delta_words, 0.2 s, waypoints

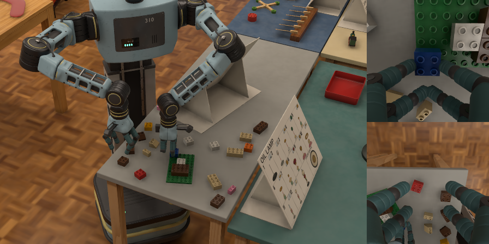R -201 1249 1477, 0 100 -1, -91 0 41, 43, tips 19 -30 131, 19 30 131, -19 29 131, -19 -29 131. L -41 1391 1621, 0 100 3, -9 3 -100, 25, tips 18 20 130, 19 -21 131, -19 -5 126, -19 5 126. Base. Camera 1429, 1 61 79, 100 -1 0

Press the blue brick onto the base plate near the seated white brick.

R right 0 close 1t500500500i500500500m500500500r500501499 L left 1 down 3 away 1 close 15t500474489i500538479m500519488r500482488 B500500500
